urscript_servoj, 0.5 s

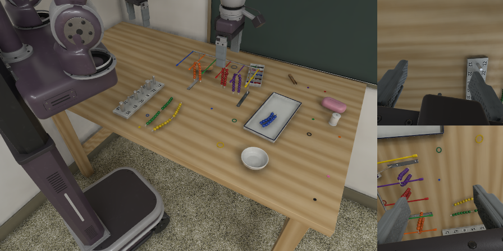R joints 20 19 32 87 1 41 -125, 443 -323 1059, 1 0 -100, -96 -27 -1, 94. L joints -3 27 20 102 0 32 3, 443 167 1032, 0 0 -100, 0 -100 0, 94. Torso joints 820. Base. Camera -143 -785 1478, 47 53 -70, 73 -68 -3
servoj([0.3405, 0.3392, 0.5610, 1.5252, 0.0092, 0.7097, -2.1887]) # right
rq_move(0) # right
servoj([-0.0544, 0.4681, 0.3468, 1.7755, 0.0010, 0.5525, 0.0535]) # left
rq_move(0) # left
set_torso([0.820])
set_base([0.000, 0.000, 0.0000])

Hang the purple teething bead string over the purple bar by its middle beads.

servoj([0.3600, 0.2981, 0.5684, 1.5670, 0.0029, 0.7121, -2.2040]) # right
servoj([-0.0547, 0.4674, 0.3471, 1.7762, 0.0000, 0.5511, 0.0547]) # left
set_base([0.000, 0.000, 0.0002])
